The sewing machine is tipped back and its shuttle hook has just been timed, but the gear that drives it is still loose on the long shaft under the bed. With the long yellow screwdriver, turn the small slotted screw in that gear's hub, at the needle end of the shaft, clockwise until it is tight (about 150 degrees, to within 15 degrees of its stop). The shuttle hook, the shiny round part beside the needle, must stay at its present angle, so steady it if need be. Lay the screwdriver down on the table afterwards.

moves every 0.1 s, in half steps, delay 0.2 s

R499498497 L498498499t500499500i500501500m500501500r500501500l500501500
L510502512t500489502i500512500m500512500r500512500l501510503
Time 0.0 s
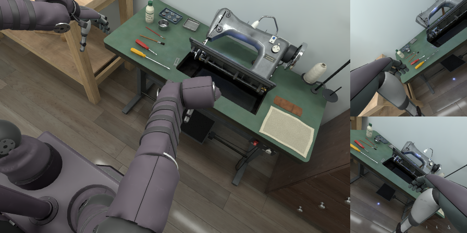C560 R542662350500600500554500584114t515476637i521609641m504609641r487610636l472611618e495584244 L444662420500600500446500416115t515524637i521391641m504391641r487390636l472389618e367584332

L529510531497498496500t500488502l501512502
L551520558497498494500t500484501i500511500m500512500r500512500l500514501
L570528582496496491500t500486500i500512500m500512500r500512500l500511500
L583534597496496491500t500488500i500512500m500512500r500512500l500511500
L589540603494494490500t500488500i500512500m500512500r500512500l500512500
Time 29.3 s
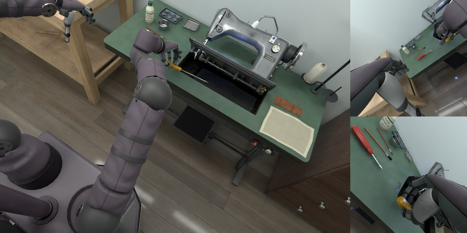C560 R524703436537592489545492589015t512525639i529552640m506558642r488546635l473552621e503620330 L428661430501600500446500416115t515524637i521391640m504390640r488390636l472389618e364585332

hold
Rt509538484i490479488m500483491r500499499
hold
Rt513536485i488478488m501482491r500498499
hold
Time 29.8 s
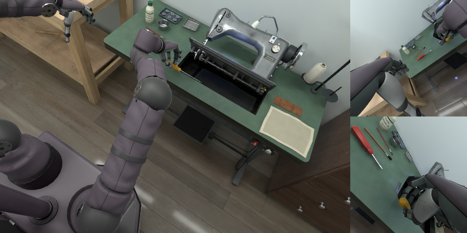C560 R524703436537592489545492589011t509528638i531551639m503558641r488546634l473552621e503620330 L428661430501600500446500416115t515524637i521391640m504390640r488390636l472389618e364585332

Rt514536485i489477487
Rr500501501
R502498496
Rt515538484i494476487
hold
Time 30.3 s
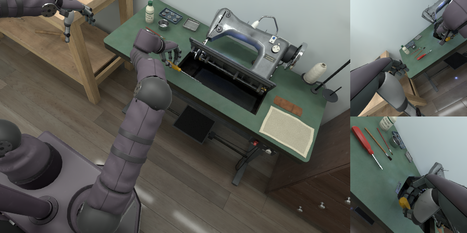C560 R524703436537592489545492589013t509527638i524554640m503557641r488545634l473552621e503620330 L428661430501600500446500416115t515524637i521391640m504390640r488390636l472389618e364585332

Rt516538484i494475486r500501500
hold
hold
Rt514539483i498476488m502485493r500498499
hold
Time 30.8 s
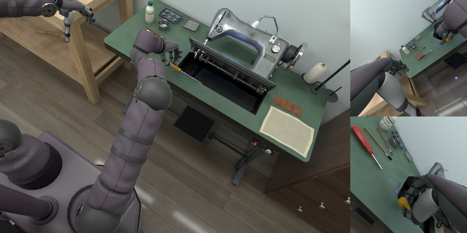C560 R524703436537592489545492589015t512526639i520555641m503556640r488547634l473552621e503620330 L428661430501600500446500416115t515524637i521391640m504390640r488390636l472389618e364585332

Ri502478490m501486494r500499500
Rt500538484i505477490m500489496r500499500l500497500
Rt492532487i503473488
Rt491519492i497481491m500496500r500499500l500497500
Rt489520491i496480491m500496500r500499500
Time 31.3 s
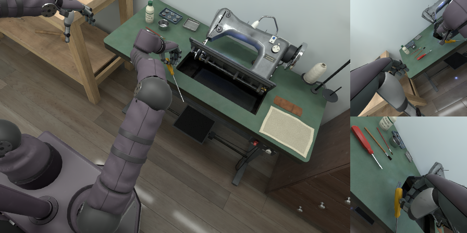C560 R524703436537592489545492589000t531549632i523547638m504542634r488545634l473551621e503620330 L428661430501600500446500416115t515524637i521391640m504390640r488390636l472389618e364585332

Ri497480491m500496501
Rt490521490i496479490m500496500r500499500
Rt491522489
Rt491523488i497480489r500499500
Rt488510496i498487493m500503502r500501501
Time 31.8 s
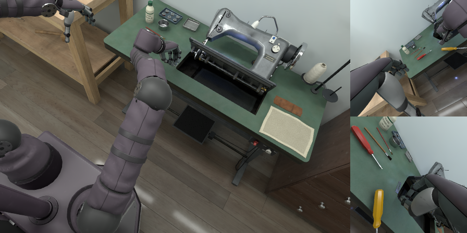C560 R524703436537592489545492589000t530550633i521544640m504536635r488543634l473549621e503620330 L428661430501600500446500416115t515524637i521391640m504390640r488390636l472389618e364585332

Rt488502500i498492497m500505504
Rt488499500i499494498m500505503r500502501
Rt488497500i500496499m500504502
Rt488492502i500500501m500504502r499502501
Rt489490502i500502501r499502501
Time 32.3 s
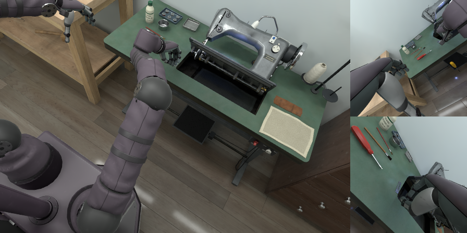C560 R524703436537592489545492589000t529548635i519545640m504540638r488544635l473549621e503620330 L428661430501600500446500416115t515524637i521391640m504390640r488390636l472389618e364585332

Ri500502501m500502501
hold
Rt490494501i500503501
Ri500504502
Rt491494502
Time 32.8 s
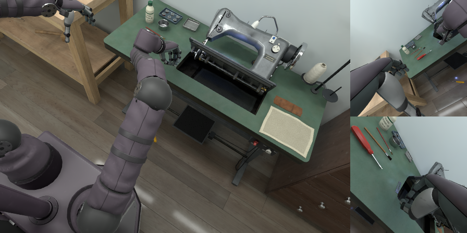C560 R524703436537592489545492589000t527542635i519544641m504544640r487546636l473549621e503620330 L428661430501600500446500416115t515524637i521391640m504390640r488390636l472389618e364585332

Rt491494502
hold
Rt497491501i500502501m500501501
Rt498493501i501501500
Rt499495501m500501500
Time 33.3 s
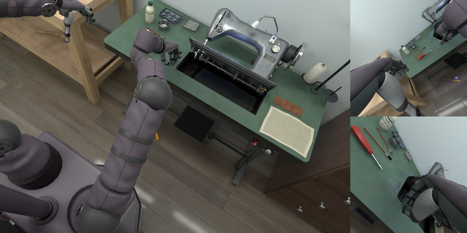C560 R524703436537592489545492589000t519535636i518548643m504544640r487546636l473549621e503620330 L428661430501600500446500416115t515524637i521391640m504390640r488390636l472389618e364585332

Rt499497502i501499499
Rt499499502i501498499
Rt499496501
Rt501512496i499491495m500496498
Rt502528490i498483491m500492496
Rt504537484i497480488m501490494
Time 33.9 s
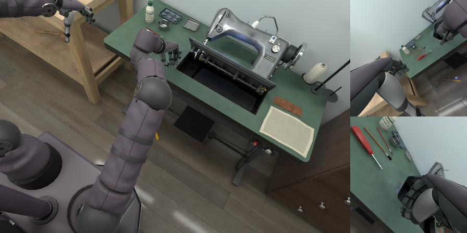C560 R524703436537592489545492589005t516526639i520547642m504545640r487546636l473549621e503620330 L428661430501600500446500416115t515524637i521391640m504390640r488390636l472389618e364585332

Rt503528488i499483490m501494496
Rt502518492i499486492m500497498
Rt501509496i496491495m499500500
Rt500501499i499494497m499502501
Rt500493502i503497499m500504503
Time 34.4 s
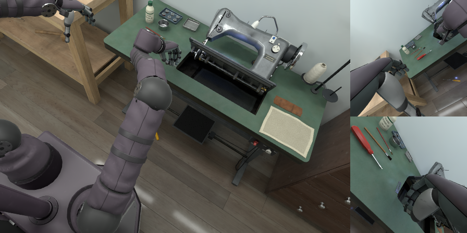C560 R524703436537592489545492589000t515540635i518547641m504540637r487546636l473549621e503620330 L428661430501600500446500416115t515524637i521391640m504390640r488390636l472389618e364585332

Rt499489503i501500500m500505503
Rm500504502
Rt500495501
Rt502513496i499492496m500496498
Rt503529489i498484491m501492496
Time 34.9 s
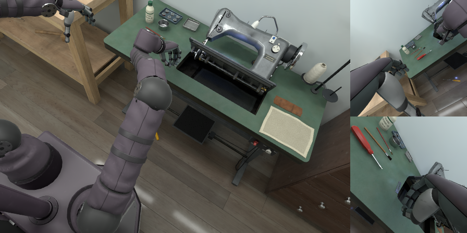C560 R524703436537592489545492589001t515530637i521546641m504545640r487546636l473549621e503620330 L428661430501600500446500416115t515524637i521391640m504390640r488390636l472389618e364585332

Rt504534485i498481489m501491495
Rt503524489i499484491m500494496
Rt502514494i500487494m500496498
Rt502506497i501491496m500498499
Rt501498500i502495498m500501500
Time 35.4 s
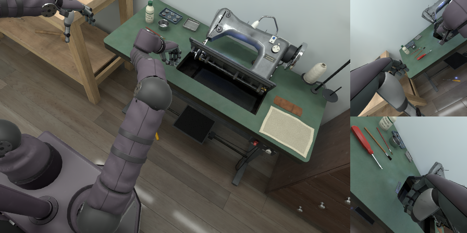C560 R524703436537592489545492589000t514540635i518546640m504542638r487546636l473549621e503620330 L428661430501600500446500416115t515524637i521391640m504390640r488390636l472389618e364585332

Rt500491502i500501500m500503501
Rt499490502i501502501
Rm500502501
Rt501507498i499495498m500498499
Rt503524492i498486493m500494497
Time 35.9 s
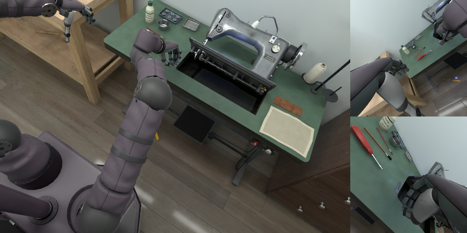C560 R524703436537592489545492589002t514529637i522547641m504545640r487546636l473549621e503620330 L428661430501600500446500416115t515524637i521391640m504390640r488390636l472389618e364585332

Rt505535485i497480489m501490495
Rt503525489i497485491m501493496
Rt502514494i498489494m500496498
Rt501506498i497493497m499498499
Rt500496501i496500500m499500500
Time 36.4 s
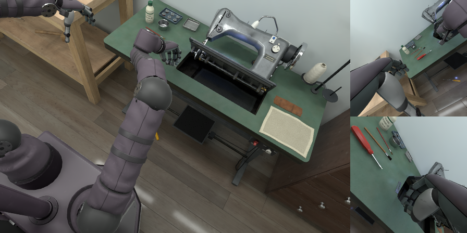C560 R524703436537592489545492589000t516543633i525542639m505542639r487546636l473549621e503620330 L428661430501600500446500416115t515524637i521391640m504390640r488390636l472389618e364585332

Rt500489503i499502501m500502501
Rt500486503i500503501m500503501
hold
Rt500494502i500501500
Rt501514497i499492496m501496498
